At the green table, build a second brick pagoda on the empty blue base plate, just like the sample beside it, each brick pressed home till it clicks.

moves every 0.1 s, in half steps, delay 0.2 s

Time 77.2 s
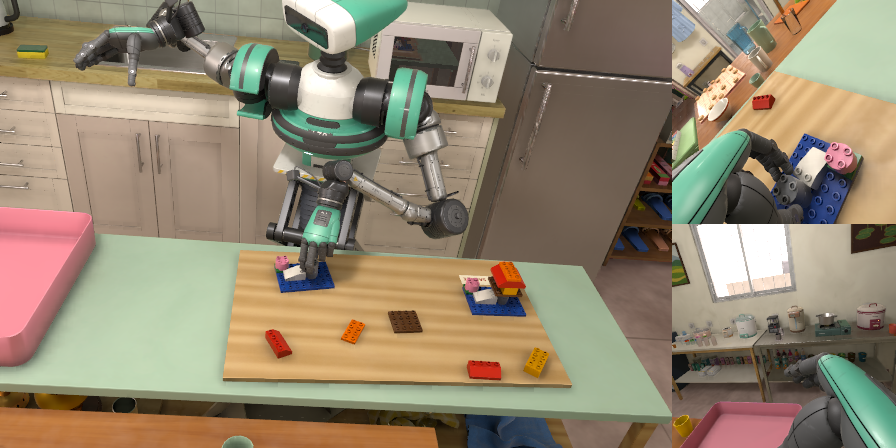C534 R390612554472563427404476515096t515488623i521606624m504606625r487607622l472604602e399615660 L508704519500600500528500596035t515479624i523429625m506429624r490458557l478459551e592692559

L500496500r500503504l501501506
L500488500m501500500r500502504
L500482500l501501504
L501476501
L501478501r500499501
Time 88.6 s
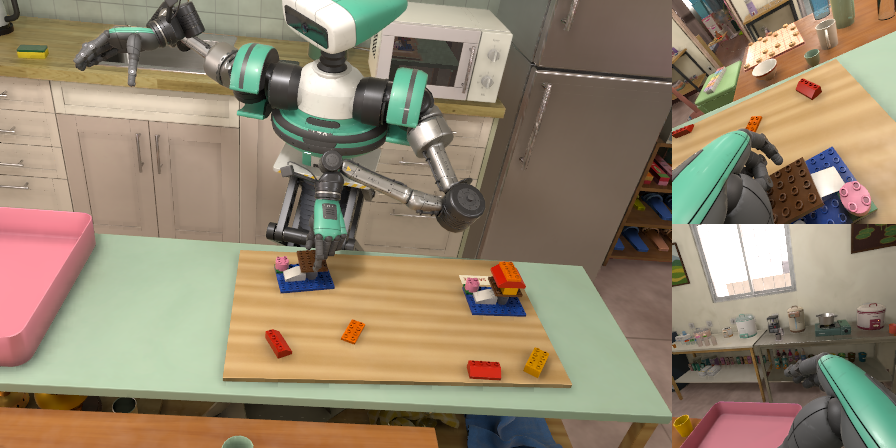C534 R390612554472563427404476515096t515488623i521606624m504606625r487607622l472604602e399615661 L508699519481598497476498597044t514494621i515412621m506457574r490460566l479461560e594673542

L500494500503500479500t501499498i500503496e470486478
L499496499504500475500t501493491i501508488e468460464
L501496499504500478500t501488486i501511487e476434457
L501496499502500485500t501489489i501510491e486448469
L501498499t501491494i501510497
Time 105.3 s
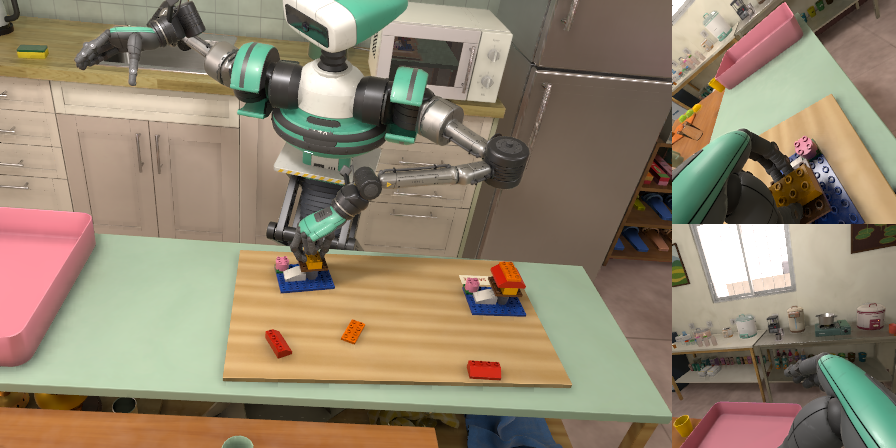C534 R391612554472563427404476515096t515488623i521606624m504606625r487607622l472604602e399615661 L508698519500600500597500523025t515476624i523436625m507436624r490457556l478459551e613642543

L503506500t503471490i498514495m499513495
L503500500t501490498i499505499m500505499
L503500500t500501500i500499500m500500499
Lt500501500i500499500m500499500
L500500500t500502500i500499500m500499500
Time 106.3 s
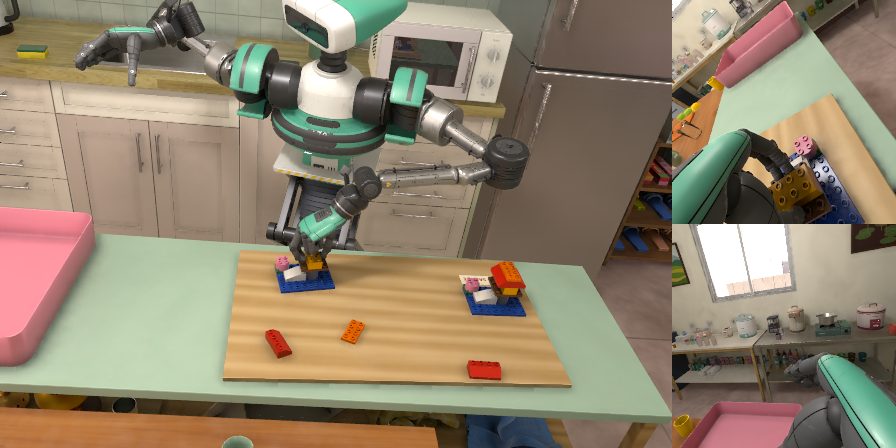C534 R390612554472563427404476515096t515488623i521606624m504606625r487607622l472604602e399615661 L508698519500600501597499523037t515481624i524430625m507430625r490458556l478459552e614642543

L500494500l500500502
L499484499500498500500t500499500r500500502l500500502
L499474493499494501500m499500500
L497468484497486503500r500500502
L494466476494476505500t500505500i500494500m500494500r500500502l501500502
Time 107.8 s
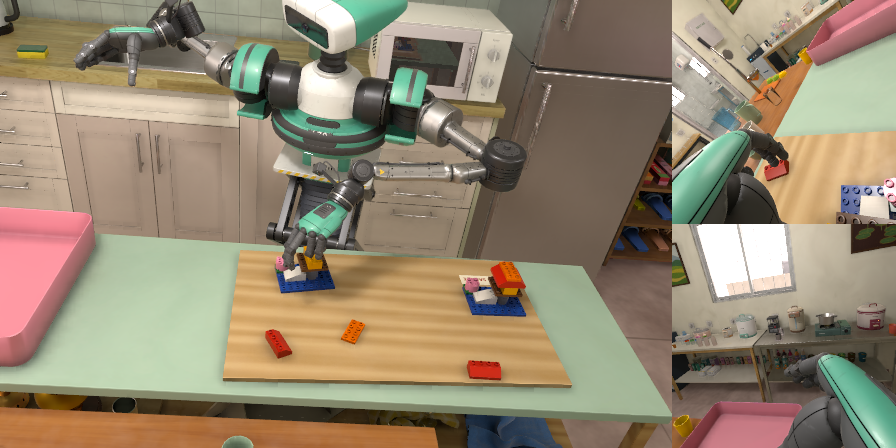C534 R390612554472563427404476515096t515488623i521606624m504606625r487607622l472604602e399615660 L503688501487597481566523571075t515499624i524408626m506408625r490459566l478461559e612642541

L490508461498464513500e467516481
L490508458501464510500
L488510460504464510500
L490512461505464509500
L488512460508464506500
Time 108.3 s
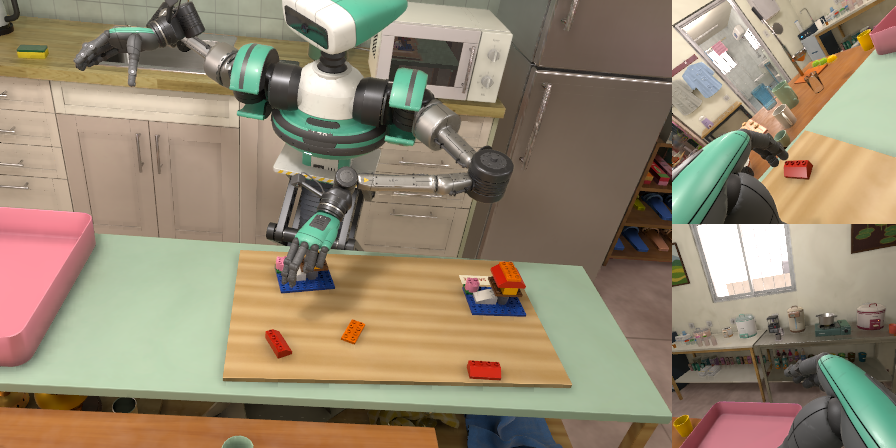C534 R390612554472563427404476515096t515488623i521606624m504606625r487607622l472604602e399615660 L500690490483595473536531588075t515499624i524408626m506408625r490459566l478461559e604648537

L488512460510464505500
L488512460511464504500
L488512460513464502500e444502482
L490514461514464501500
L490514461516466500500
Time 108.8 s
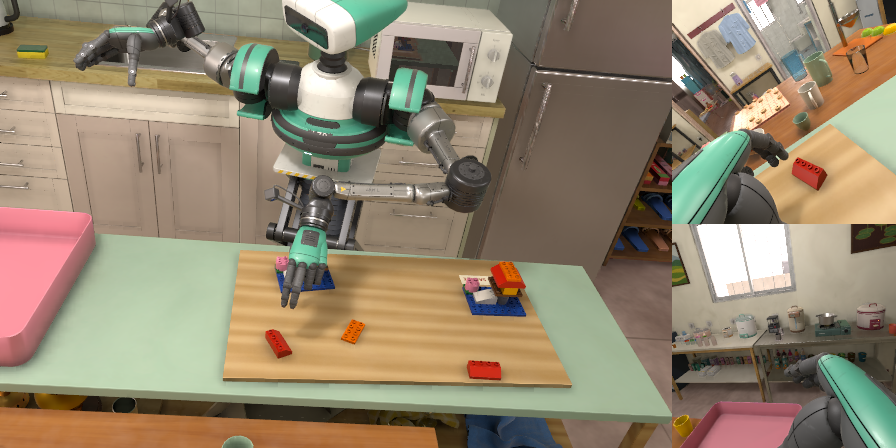C534 R390612554472563427404476515096t515488623i521606624m504606625r487607622l472604602e399615660 L498694479486596477502524597075t515499624i524408626m506408625r490459566l478461559e591652532

L488516462517466498500
L487514461516466497500
L488516460516466494500
L491516463516470494500
L492516470515474492500
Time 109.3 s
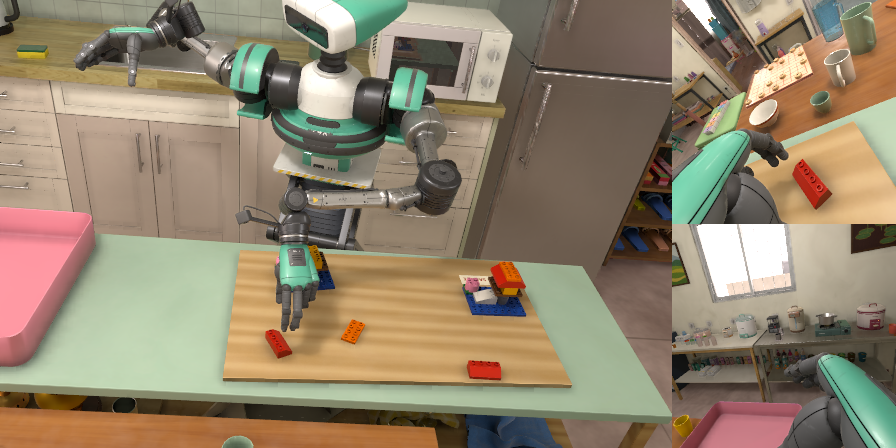C534 R390612554472563427404476515096t515488623i521606624m504606625r487607622l472604602e399615660 L495699467494599491468507594075t515499624i524408626m506408625r490459566l478461559e569653528

L494516476510478494500
L495514483507484496500
L496512490503490497500
hold
L500500500500500500500
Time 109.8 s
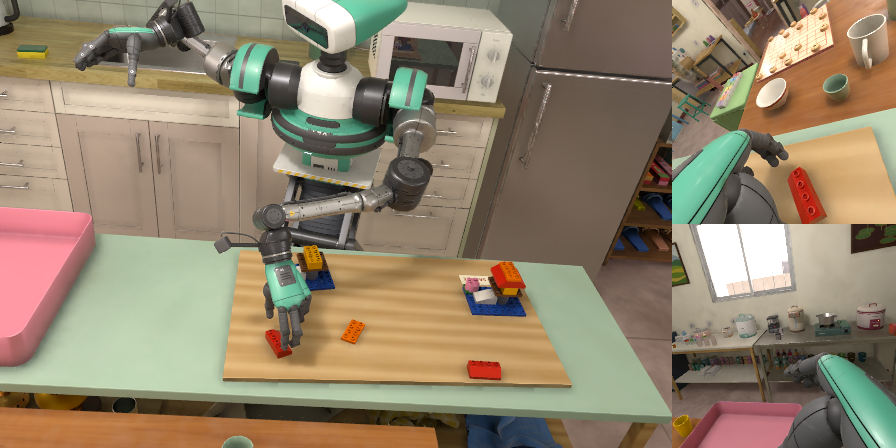C534 R390612554472563427404476515096t515488623i521606624m504606625r487607622l472604602e399615660 L493703462500600500451500587075t515499624i524408626m506408625r490459566l478461559e555652529

L503498500
hold
L500506500
L500520500
L501530501
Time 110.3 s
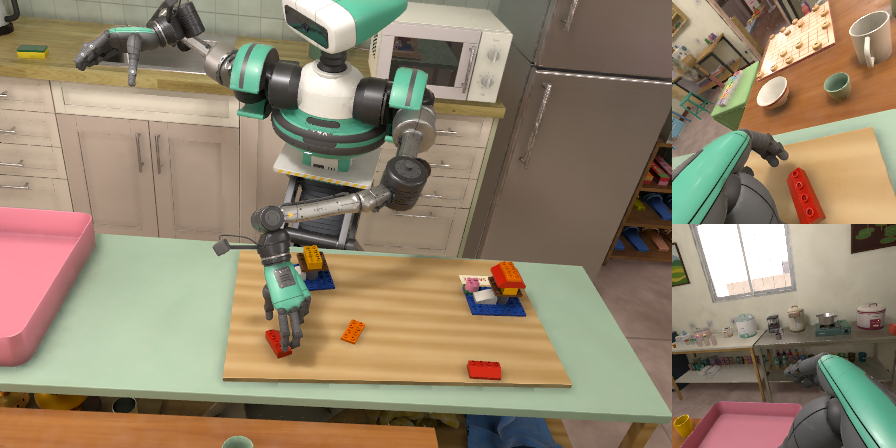C534 R390612554472563427404476515096t515488623i521606624m504606625r487607622l472604602e399615661 L493703462500600500451500587075t515499624i524408626m506408625r490459566l478461559e555652529

L501530501
L500524500t500493500i500504500m500505500e499504501
L499516501
L501508501t500493500i500504500m500505500
L501504501t500494500i500504500m500505500
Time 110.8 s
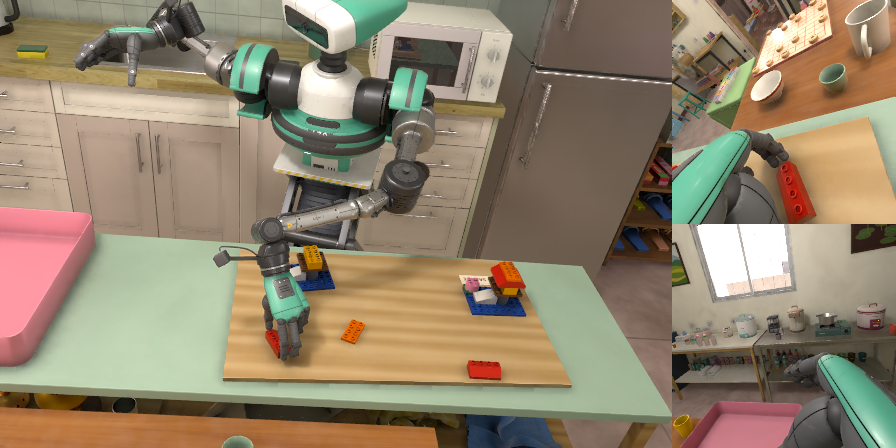C534 R390612554472563427404476515096t515488623i521606624m504606625r487607622l472604602e399615661 L493710462500600500451500587070t515495624i524411626m506411625r490459566l478461559e554655529

Lt500495500i500504500m500505500
Lt500500501i500505500m500500501
Lt500497500i500501500m500501500
Lt500485499i500506500m500507499r500500498l500500499
Lt501473496i499511499m500512497r500500497l501500497
Lt502470495i499514499m500515497
Lr500500497l501499497
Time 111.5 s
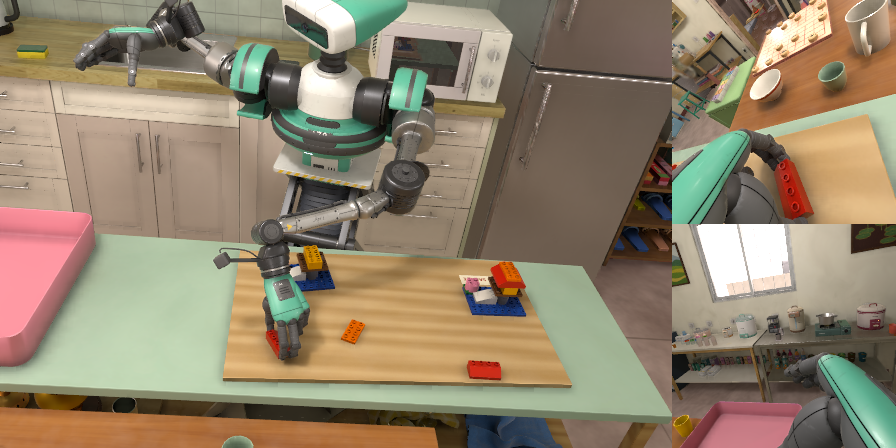C534 R390612554472563427404476515096t515488623i521606624m504606625r487607622l472604602e399615660 L493711462500600500451500587059t515489624i524415626m506415625r490459565l478461559e554655529

L500494500t502470494i499515498m499516497r500500497
L501482504499500501500l500500498
L505468514493502504500r500500497l500500498
L511456530485504508500
L517450546480506510500i499515499r500499497l500499498
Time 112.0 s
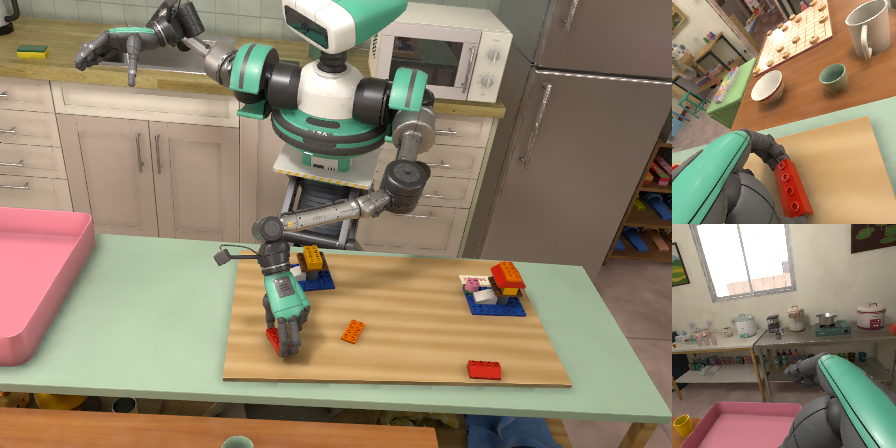C534 R390612554473563427404476515096t515488623i521606624m504606625r487607622l472604602e399615660 L493707463499600498452501588058t515488624i524416625m506416625r490459560l479460554e557655529

L523448565475508514500
L528450580474510515500e592496504
L530452588477512513500r500499498l500499498e585492508
L531456593484512506500e570492510
L531464595494512500500e555494510
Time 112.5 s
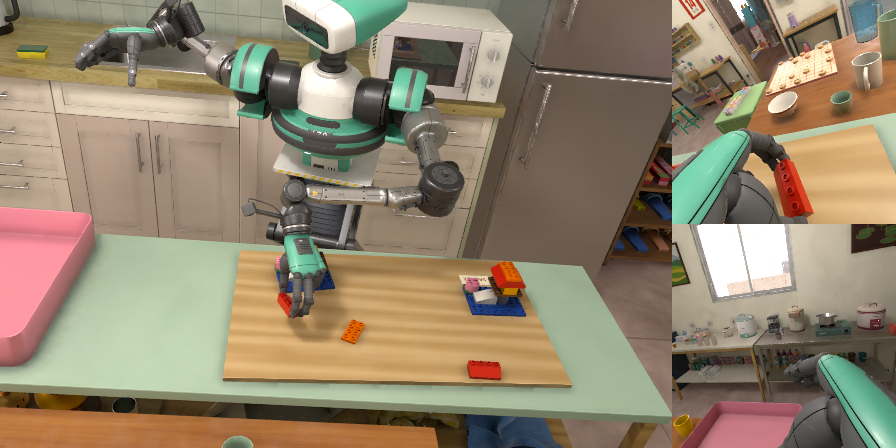C534 R390612554473563427404476515096t515488623i521606624m504606625r487607622l472604602e399615661 L498695478487597478457515589058t515488624i524416625m506416625r490459557l478459552e576654528

L530468591506512495500e539490508
L527474585518512487500e524486503
L523482581525512483500e510484499
L522488579528512480500e503468495
L522498574528512480500e503452492
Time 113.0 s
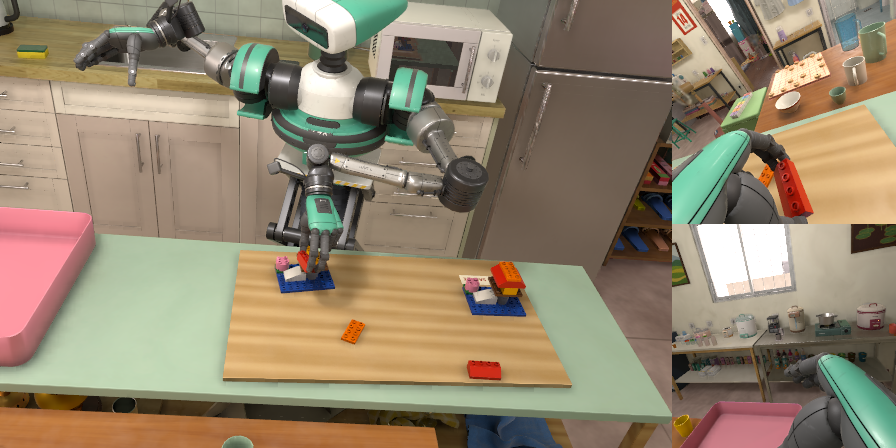C534 R390612554472563427404476515096t515488623i521606624m504606625r487607622l472604602e399615661 L507686504489598483469513594058t515488624i524416625m506416625r490458556l478458551e590651531

L520512565522510486500e506452495
L515522548513506491500e506466498
L508522525509502495500e501480499
L502518509e499490499
hold
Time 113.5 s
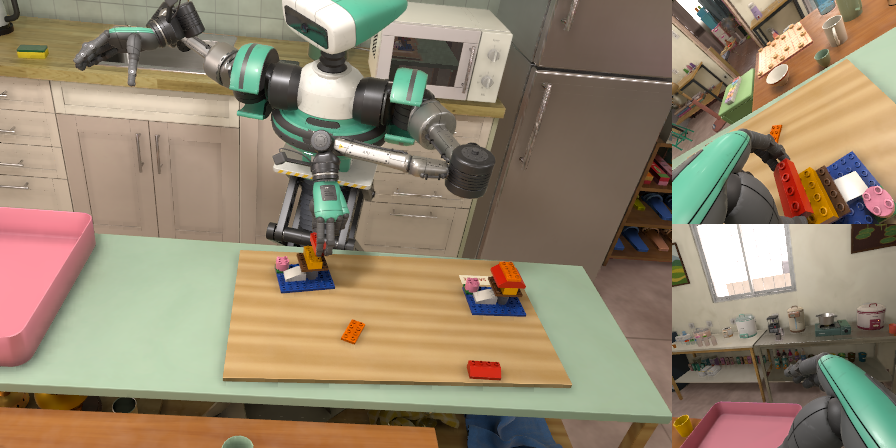C534 R390612554472563427404476515096t515488623i521606624m504606625r487607622l472604602e399615660 L512689520499600499477500597058t515488624i524416625m506416625r490458556l478458551e591641530

hold
hold
L501504501
L501508501e500490500
L501510501e500484500
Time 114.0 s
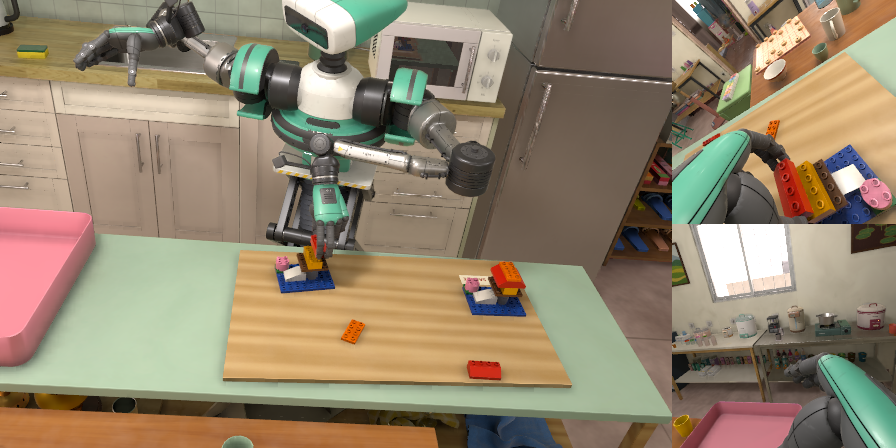C534 R390612554472563427404476515096t515488623i521606624m504606625r487607622l472604602e399615660 L512690520500600500477499597058t515488624i524416625m506416625r490458556l478458551e591641530

L500506500e500486500
L500506500e501494499
L500508500
hold
hold
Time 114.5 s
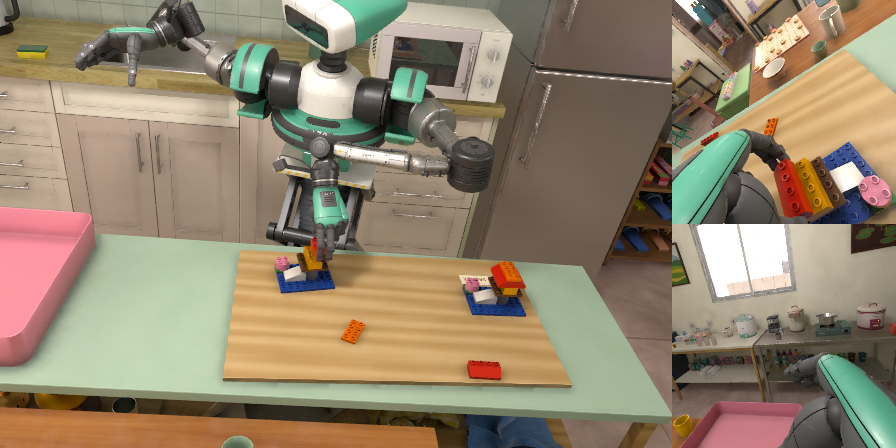C534 R390612554472563427404476515096t515488623i521606624m504606625r487607622l472604602e399615661 L512693520500600500477500597058t515488624i524416625m506416625r490458556l478458551e591638530

hold
L500508500500500497500t503466492i498518498m500517497r499499500
L500514500500500494500t503465492m500518497
L497520500502502493500
L499522499503502495500
L500524500503500495500
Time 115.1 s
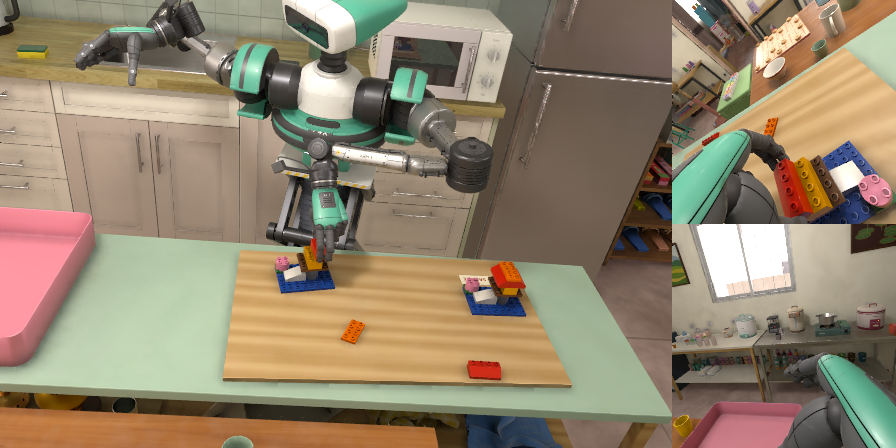C534 R390612554472563427404476515096t515488623i521606624m504606625r487607622l472604602e399615660 L512694520502600500477500597057t515488624i523416625m506416625r490457556l478458551e590639529

L500528500
L500528500
hold
L501514501e497496500
L501504501t503472495i500513499m500513498e501484499
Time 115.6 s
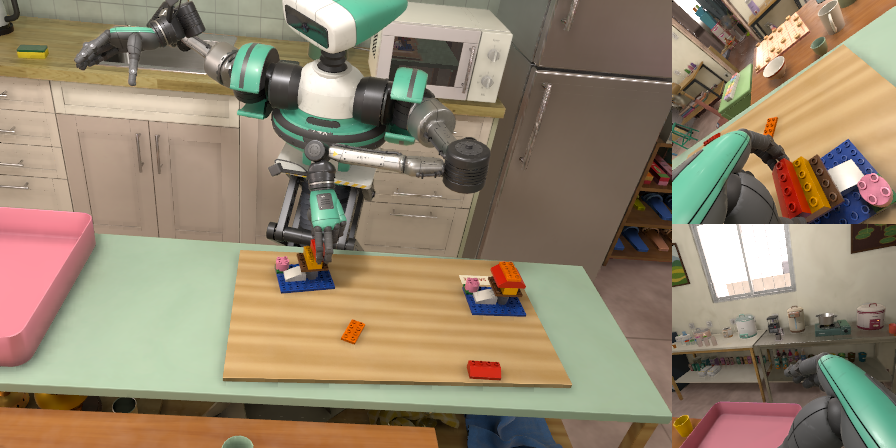C534 R391612554472563427404476515096t515488623i521606624m504606625r487607622l472604602e399615660 L512694520504600500477501597057t514489624i522416625m506416625r490457556l478458551e588639529

L501500501t500491499i500505500m500505499
L501498501501500501500t499500500i500499500m500499500
L501498501500500503500t499501500
Lt500501500i499498500m500499500
Lt500501500i499498500m500498500
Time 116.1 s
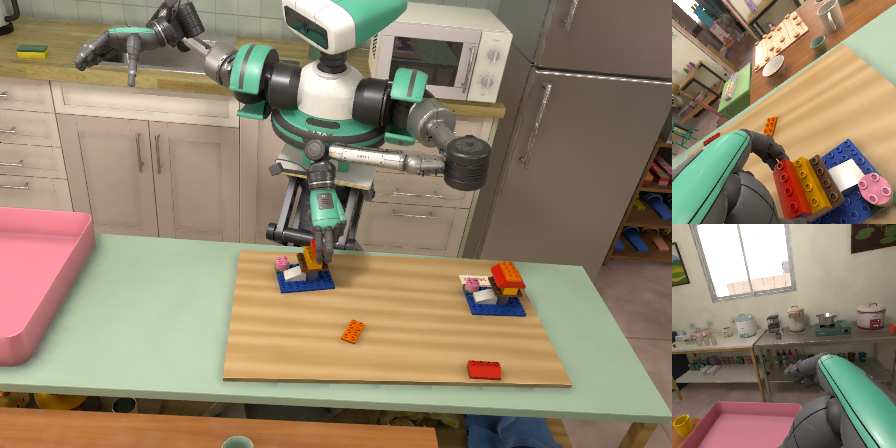C534 R390612554472563427404476515096t515488623i521606624m504606625r487607622l472604602e399615660 L512694520504600501477500597061t514491624i523415625m506415625r490457556l478458551e588637529

L500500500t500506500i500495500m500494500r500501501l500501501
Lt500509500i501493500m500492500r500501502
Lt501506500i501496500m500495500r500502506l500501504
Li501499500m500499500r500501504
L500496500t501500500l501501506
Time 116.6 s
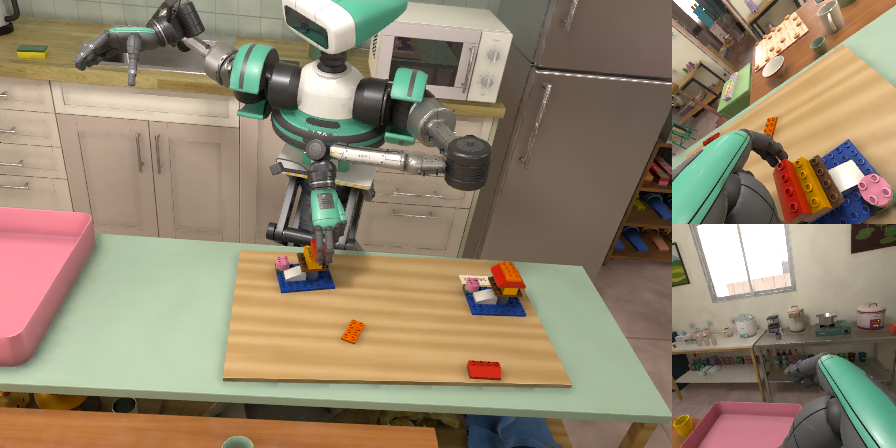C534 R390612554472563427404476515096t515488623i521606624m504606625r487607622l472604602e399615660 L512694520503600501477500597075t514498624i523408625m506407625r490458557l478459552e588637529

L501486499r500502503l501500503
L507472493499496501500l500500503e508478503
L521456484499490501500r500501503l500500502e519456507
L539452471497484503500t500499500e532458515
L559460456494474505500e554478522
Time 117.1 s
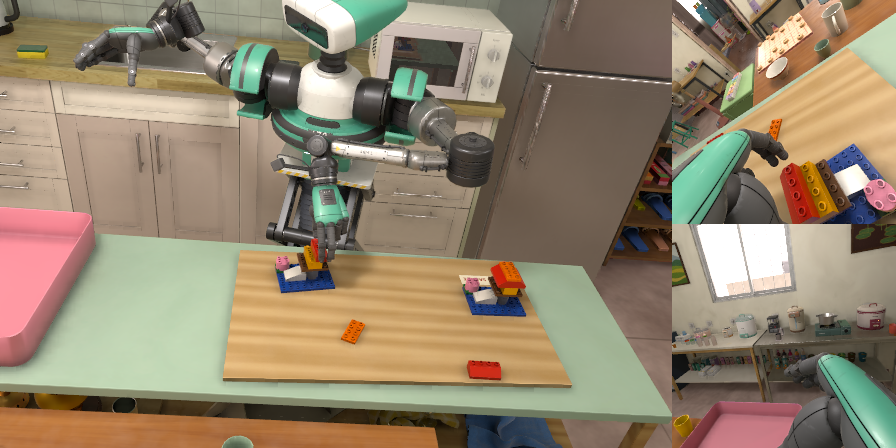C534 R390612554472563427404476515096t515488623i521606624m504606625r487607622l472604602e399615660 L514688518503600500474500596076t515499624i523408625m506408625r490461564l478460558e590632530

L576472444490468506500r500499501e559494528
L580486440488464505500r500499501l501501501e559504528
L579494441487464506500r500499501e552506529
L577504442486466505500e545510527
L577510442486466505500e542510527
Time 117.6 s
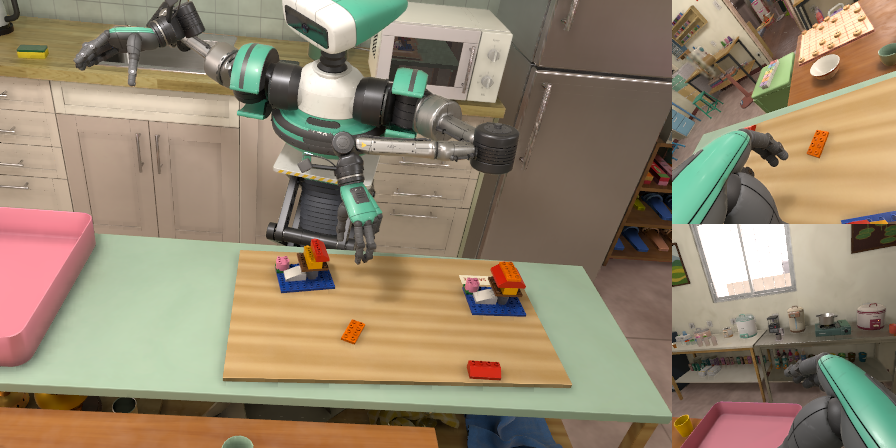C534 R391612554472563427404476515096t515488623i521606624m504606625r487607622l472604602e399615661 L531682505499600493450505586075t515498624i523408625m506408625r490460565l479461560e603630535

L577512442484466506500e537510526
L574514442484466506500
L576518444486466505500
L579520441487464503500
L580522437490464504500
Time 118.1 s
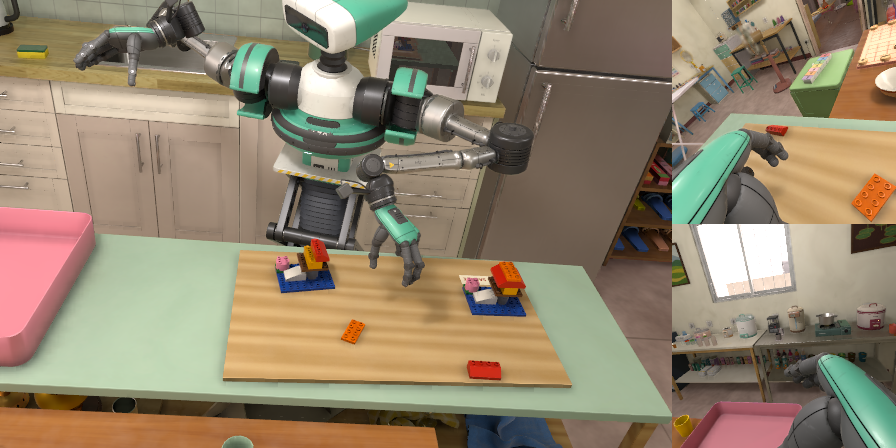C534 R390612554472563427404476515096t515488623i521606624m504606625r487607622l472604602e399615661 L551685489497598479425512565075t515498624i523408625m506408625r490460566l479461560e614632543

L579524435496464504500e507506505
L580526437504464504500e499502499
L578524437510466505500e488504489
L576526438514466504500e480506483
L575530439517468504500e470508475
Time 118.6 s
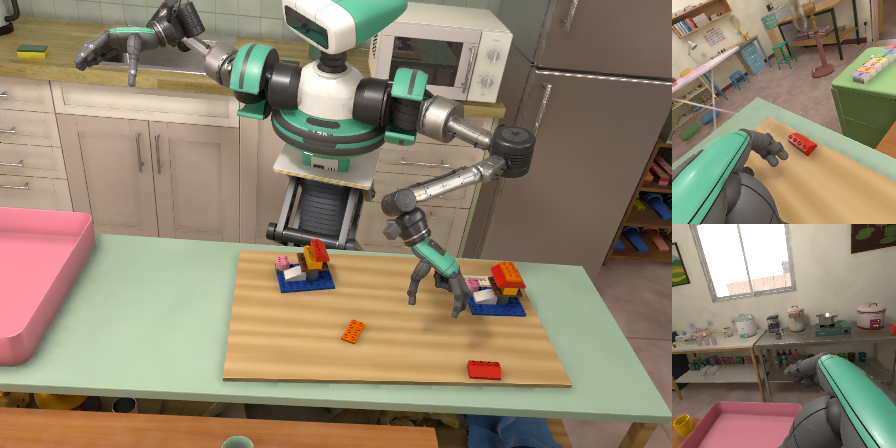C534 R390612554472563427404476515096t515488623i521606624m504606625r487607622l472604602e399615661 L575692470501597477406509533075t515498624i523408625m506408625r490460566l479461560e616635544

L570530441518468505500
L564528446520470504500
L554526452517476504500
L542524463514482504500
L528520475510488502500
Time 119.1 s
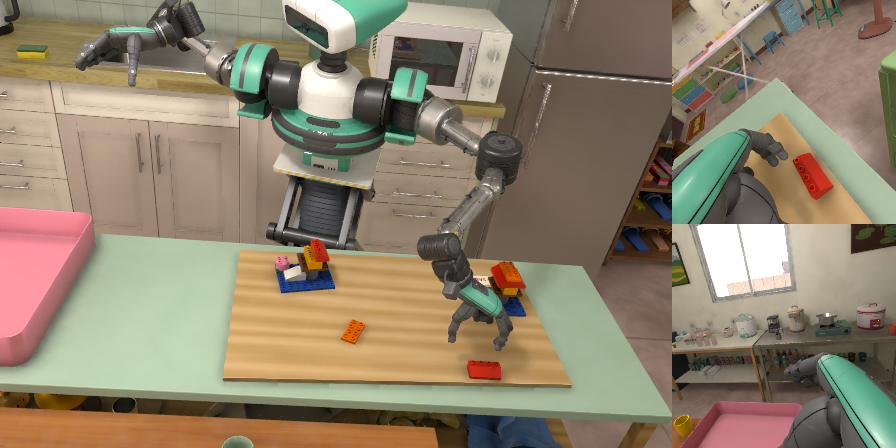C534 R390612554472563427404476515096t515488623i521606624m504606625r487607622l472604602e399615661 L593699457501600493400502508075t515498624i523408625m506408625r490460566l479461560e608638538

L515514487506492500500
L506506495
hold
L500500500
hold
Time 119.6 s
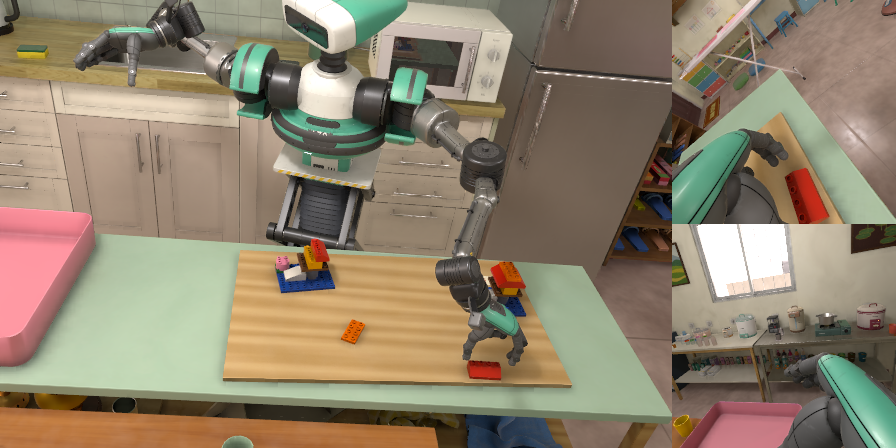C534 R390612554472563427404476515096t515488623i521606624m504606625r487607622l472604602e399615661 L598703452500600500400500499075t515498624i523408625m506408625r490460566l479461560e598641533

L500506500
L499520501500502500500
L499530501
L500530500
L500524500t500494500i500506500m500505500
L499516501
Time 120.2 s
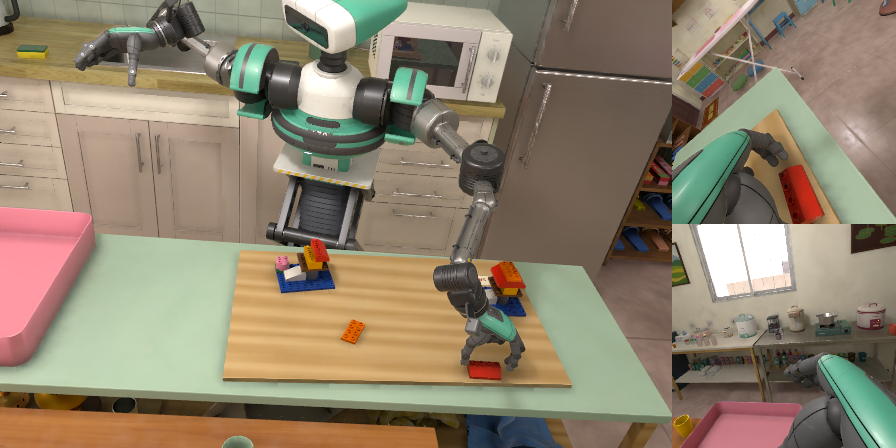C534 R390612554472563427404476515096t515488623i521606624m504606625r487607622l472604602e399615661 L598708452500600500400500500075t515498624i523408625m506408625r490460566l479461560e598642533

L499510501t500494500i500506500m500505500
L500504500t500495500i500506500m500505500
Lt500495500i500506500m500505500
Lt500500501i500501500m500505500
Lt500499500m501500500
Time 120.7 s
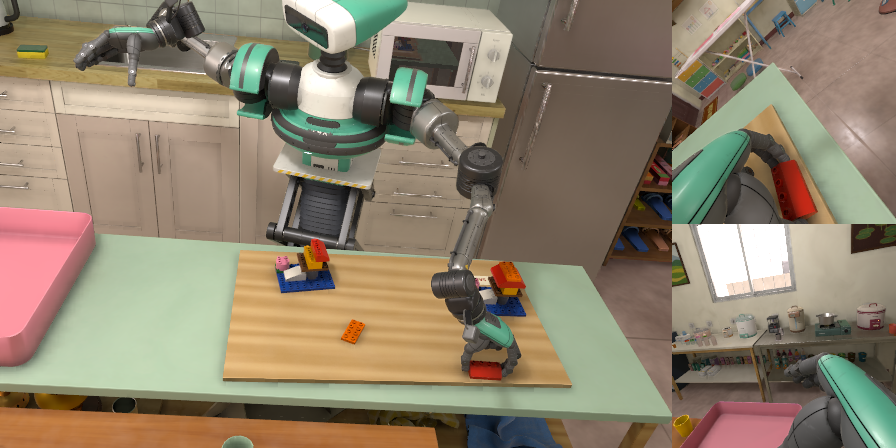C534 R390612554472563427404476515096t515488623i521606624m504606625r487607622l472604602e399615661 L598711452500600500400500500062t515492624i524416625m506415625r490460566l479461560e597644533

Lt501488499i500505500m500504499r500500499l500500499
Lt501476497i499511499m500509498r500500497l500500497
Lt502469495i499516499m500514497l501500497
Lr500500497
L497494503499502499500t502470495i499517498m500515497r500500497l501499497
L493484507497504500500
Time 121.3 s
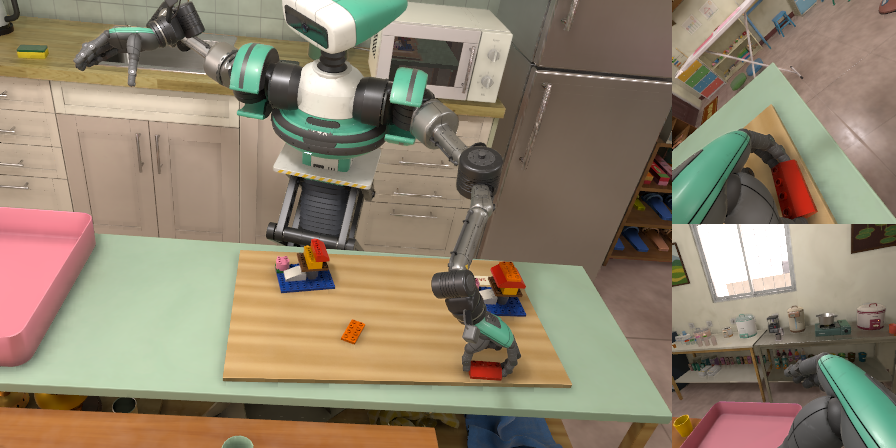C534 R390612554472563427404476515096t515488623i521606624m504606625r487607622l472604602e399615661 L598711452500600500400500500058t515489624i524417625m506416625r490460563l479461557e597644533

L481474514494508500500m499515497r500500497l500500498e530478513
L464466526487514498500r500499497l500500498
L448460541483520496500
L436456551480526496500r500499498l500499498
L424454556480530496500
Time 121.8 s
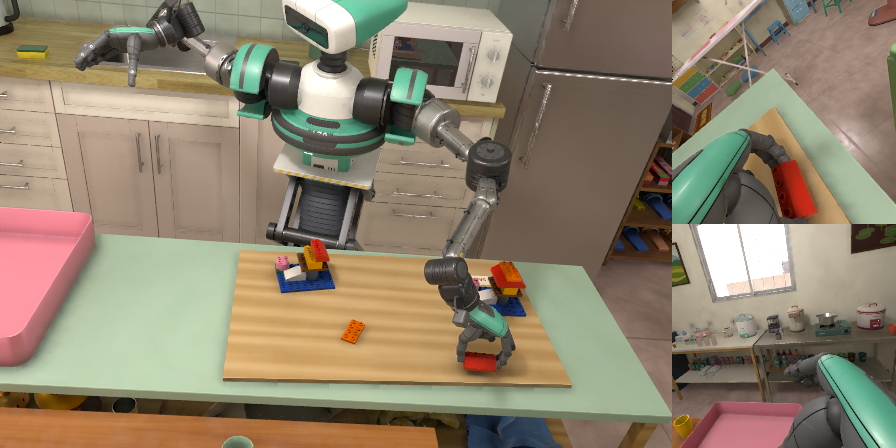C534 R390612554472563427404476515096t515488623i521606624m504606625r487607622l472604602e399615660 L594706455501600495400501507058t515490624i524418625m506417625r490460559l479461554e604641536

L418458559482532495500
L417460560483534496500t503469494r500499499l500499499e524484519
L417462560486534496500e516484512
L415464561492534497500e503488503
L413464561495536497500r499499499l500499499e495488497
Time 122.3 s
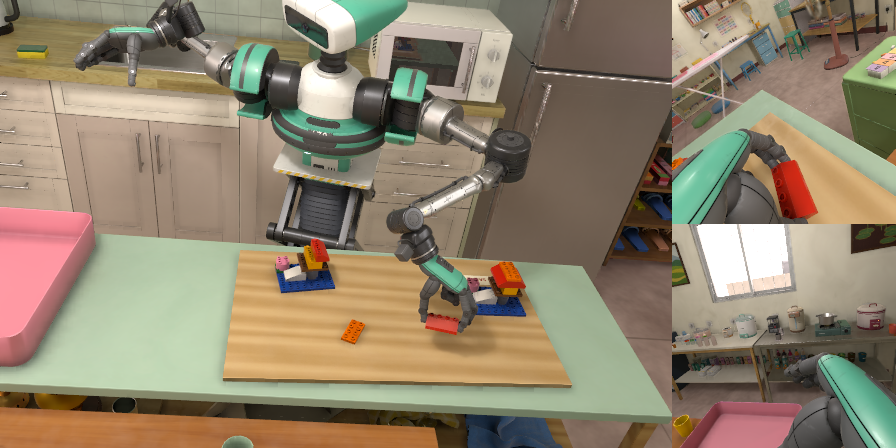C534 R390612554472563427404476515096t515488623i521606624m504606625r487607622l472604602e399615660 L574695470501597476406510533058t515490624i524418625m506417625r490459557l478459552e614637543

L413466561500536497500e491486492
L413470561507536496500e481486485
L413470558513534497500
L413474558514536495500
L414478557516536494500
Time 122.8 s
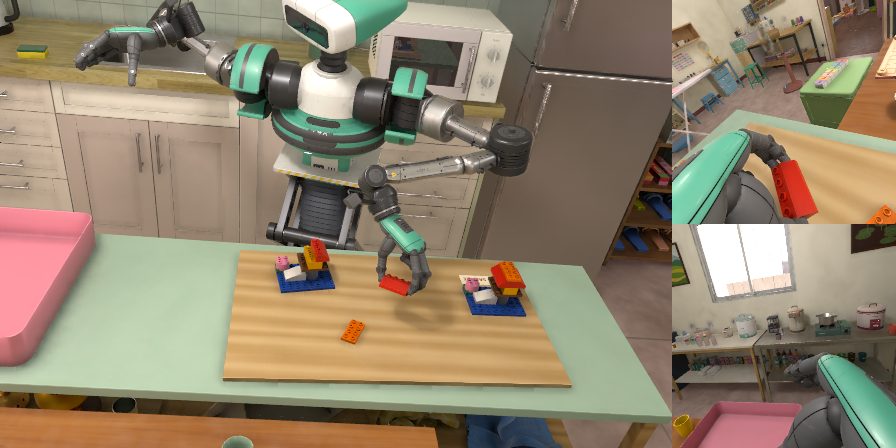C534 R390612554472563427404476515096t515488623i521606624m504606625r487607622l472604602e399615660 L551685486496596473422514561058t515490624i524417625m506417625r490458556l478458551e613633542

L413482558516536494500e451482471
L413484558514534495500e445482471
L413490558513534494500e441484472
L413500558513536494500
L413512558513536494500
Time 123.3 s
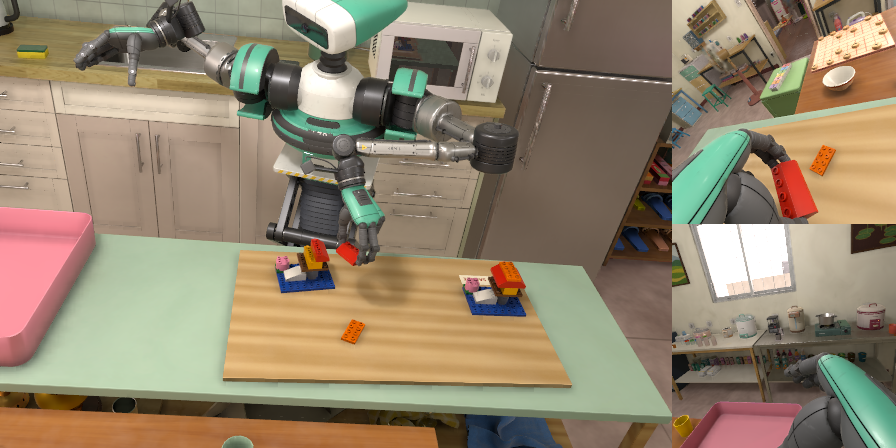C534 R390612554472563427404476515096t515488623i521606624m504606625r487607622l472604602e399615660 L527680502495599488447508584058t516490624i524417625m506417625r490458556l478458551e601629534

L426528552512532495500
L445540538507522496500
L466542522506514498500e468512491
L485534510
L497520503
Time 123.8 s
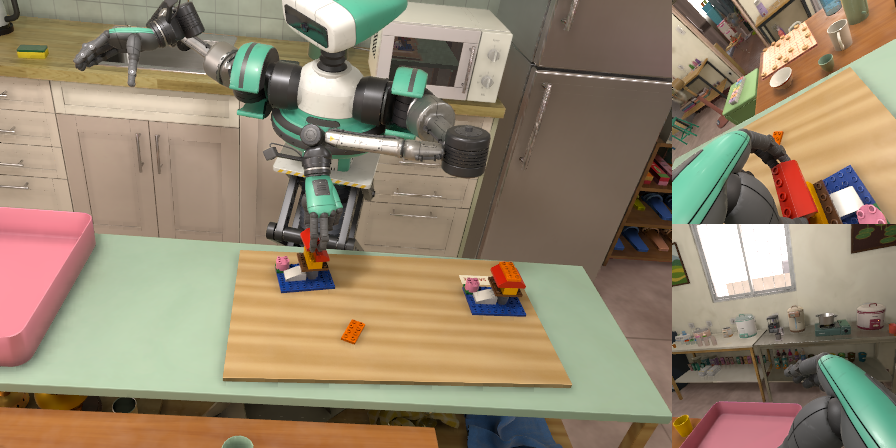C534 R390612554472563427404476515096t515488623i521606624m504606625r487607622l472604602e399615661 L506685517500600499474501596058t516490624i524417625m506417625r490458556l478458551e584630528

hold
hold
hold
L504506502
L510512502500502500500
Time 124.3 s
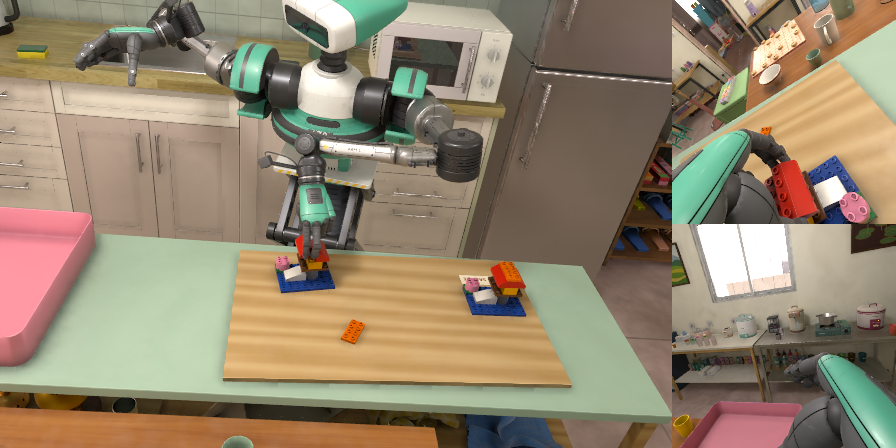C534 R390612554472563427404476515096t515488623i521606624m504606625r487607622l472604602e399615661 L504690518500600500476500597058t516490624i524417625m506417625r490458556l478458551e582632527

L510510502
L504506502
L500506500
L500508500
hold
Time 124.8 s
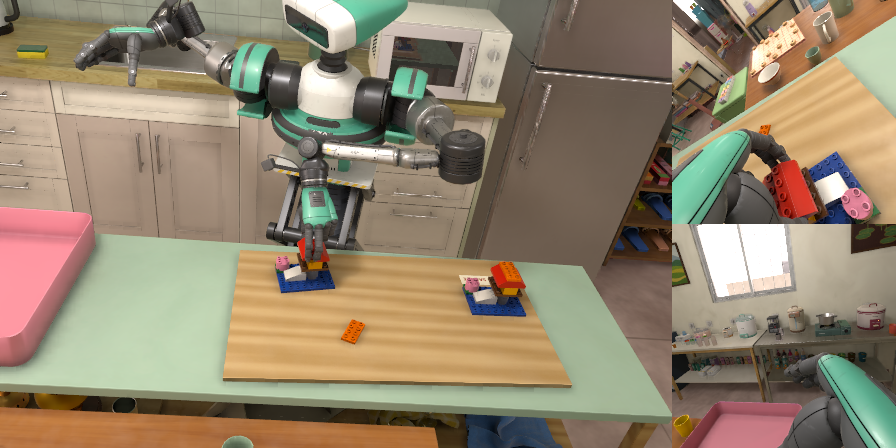C534 R390612554472563427404476515096t515488623i521606624m504606625r487607622l472604602e399615661 L506693518500600500477500597058t516490624i524417625m506417625r490458556l478458551e584633528

hold
L501508501500500503500t502466493i499518498m500515497r500499500
L501514501500500506500t502464492i498519497m500516497
L503518500500500506500m500517497
L503522500500500506500
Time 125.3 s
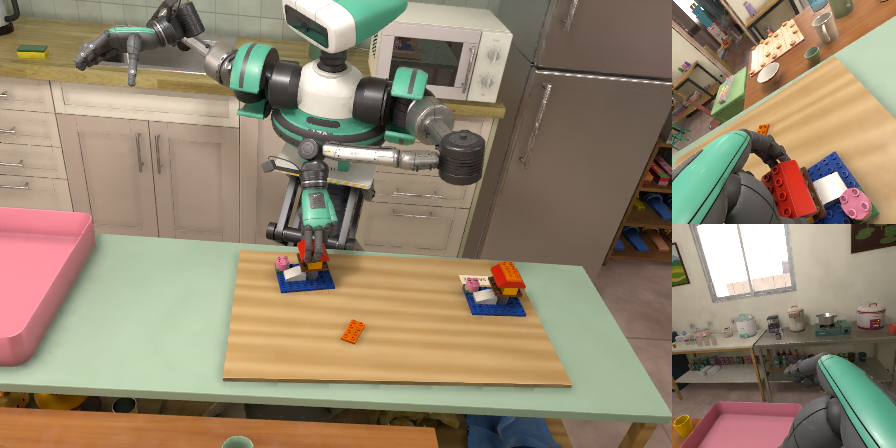C534 R390612554472563427404476515096t515488623i521606624m504606625r487607622l472604602e399615661 L506693518498600500477500597058t515490624i524417625m506417625r490457556l478458551e584634528

L501522501
L501526501500500503500
hold
hold
L501514501
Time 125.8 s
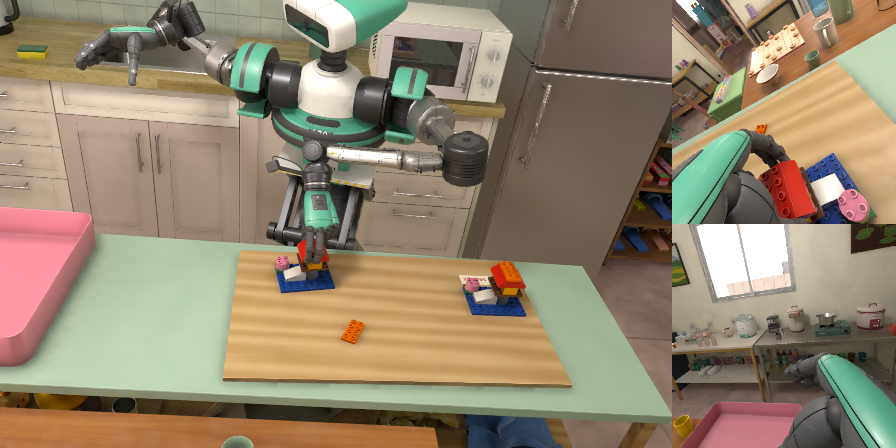C534 R391612554472563427404476515096t515488623i521606624m504606625r487607622l472604602e399615661 L506694518494600498477501597057t515490624i523418625m506417625r490457556l478458551e586635528

L501504501503500497500t502472496i499514499m500513498
L500500500t500490500i500505500m500505500
L500498500502500496500t500501500i500499500m499500500
Lt500501500i500499500m500499500
Lt500501500i500498500m500498500
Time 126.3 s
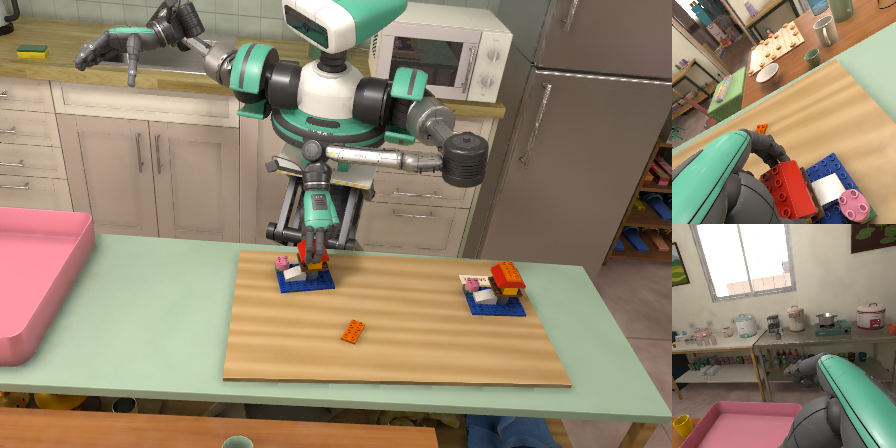C534 R390612554472563427404476515096t515488623i521606624m504606625r487607622l472604602e399615661 L506694518495600499477500597059t515491624i524417625m507417625r490457556l478458551e586635528

Lt500501500i500498500m500498500
Lt500505500i500495500m500495500r500501501l500501501
Lt500507500i500492500m500492500r500500503
Lt500505500i500495500m500495500r500501504l500501504
Lt500502500r500501503l501502506
L500496500r500502506
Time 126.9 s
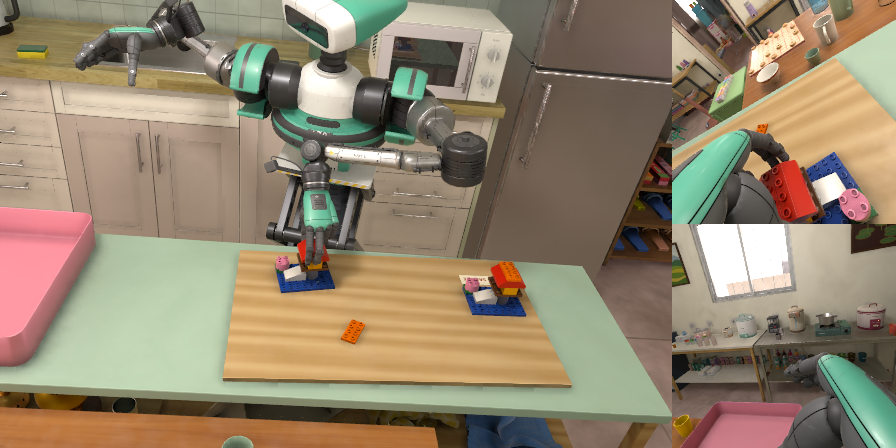C534 R390612554472563427404476515096t515488623i521606624m504606625r487607622l472604602e399615661 L506694518496600499477500597074t515498624i524409625m506409625r490457558l478459552e586635528

L500490500t500499500l501500503e500488500
L500482500r500501504l501500502
L500470500r500500502
L500464500
L500468500r500500501l500500501
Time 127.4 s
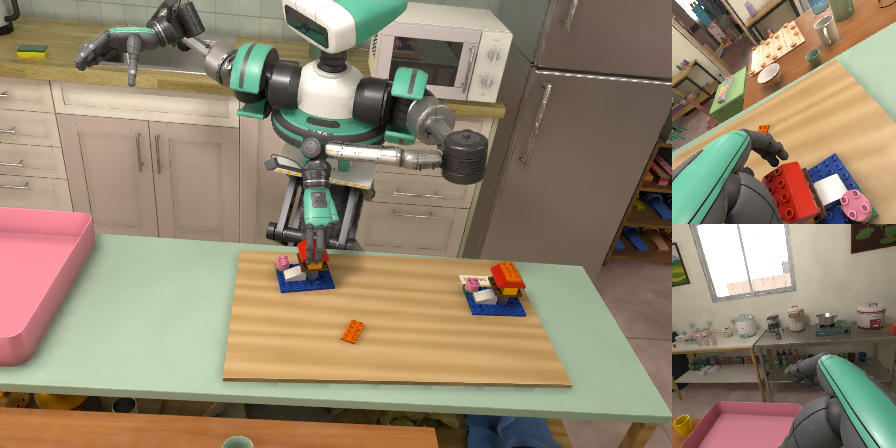C534 R390612554472563427404476515096t515488623i521606624m504606625r487607622l472604602e399615661 L506692518496600499477500597075t515499624i524409625m506408625r490460564l479460558e586633528

L500478500
L500488500
hold
hold
hold
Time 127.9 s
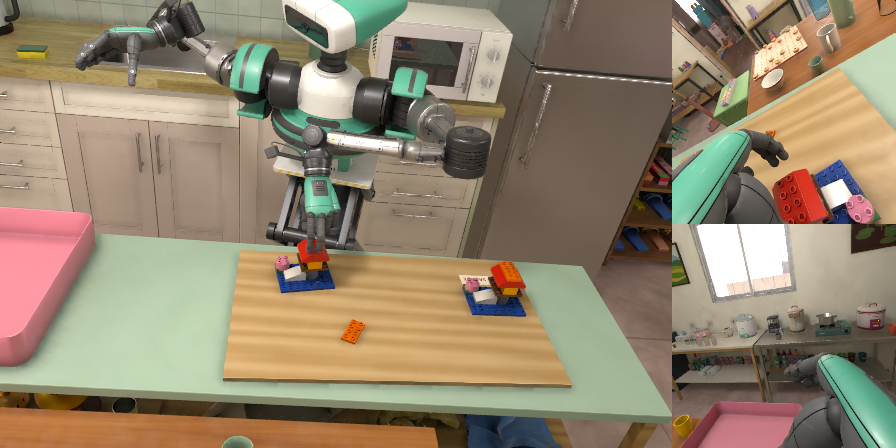C534 R390612554472563427404476515096t515488623i521606624m504606625r487607622l472604602e399615661 L506685518496600499477500597075t515498624i524409625m506408625r490460566l478461559e586630528

Lt500501500i499498500m500503500
Lt500505500i497494500m499518494
Lt500510500i494489500m499541475
Lt500511499i493490499m500542457
Lt500508498i496493498m499526459
Li496496498m500508479
Lm501501491
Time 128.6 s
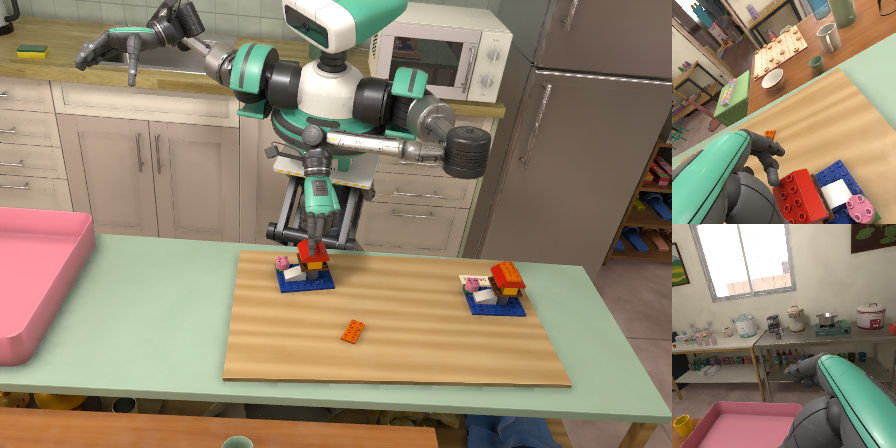C534 R390612554472563427404476515096t515488623i521606624m504606625r487607622l472604602e399615661 L506685518496600499477500597070t515508624i519398625m505448600r490460566l478461559e586630528

Lm500500496
hold
hold
Lt500498501i499500500
L501494499500504500500t500488502i499506501
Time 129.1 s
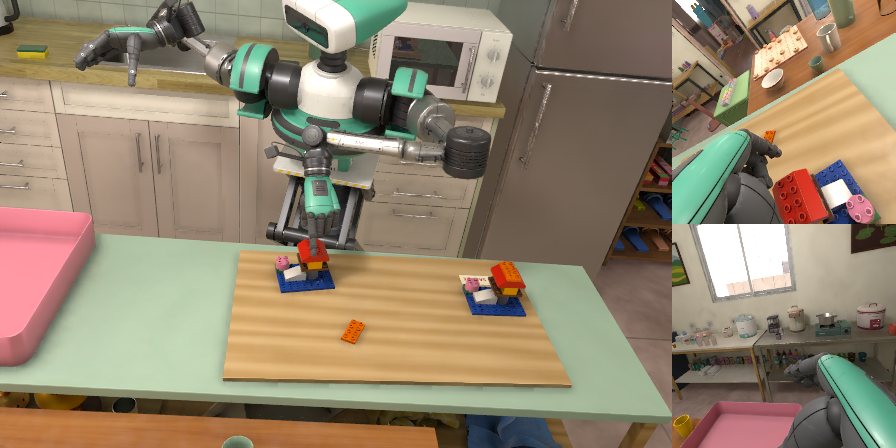C534 R390612554472563427404476515096t515488623i521606624m504606625r487607622l472604602e399615661 L506685518496600499477500597070t515512623i516398625m506456575r490460566l478461559e586630528

L504488496499508501500t501484500i500511500
L506488492497514503500t500486497i500511499
L509492486496520504500t500489491i500509493
L514496480494528505500t501488484i500510485
L517498477493534504500t501490486i501510484
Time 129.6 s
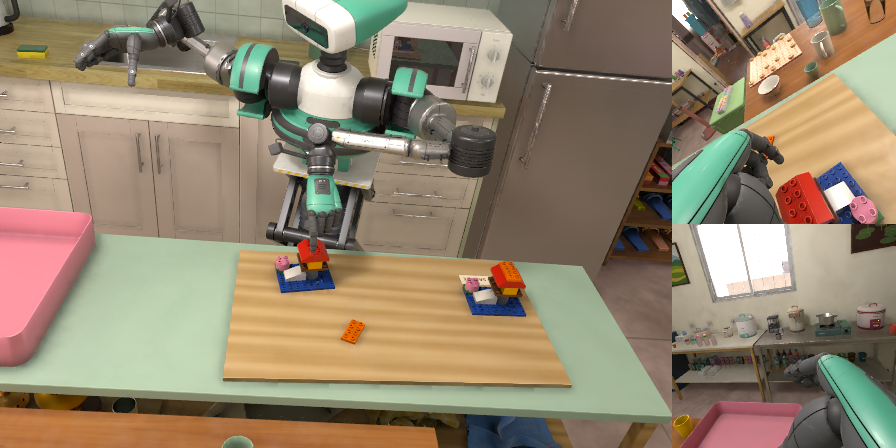C534 R390612554473563427404476515096t515488623i521606624m504606625r487607622l472604602e399615661 L507683517495600498485501599046t515495622i515411625m506456575r490460566l478461559e589630529

L517502477491536502500t500495492i501509489e564502527
L516506475490538504500t500497497i501503496e560502532
L516506475490538504500t500499500i500499500
L517506477490536504500t500495499i500503499m500500499r500500499l500500499
L517512477490536501500t500498500i500502500r500501500l501500500
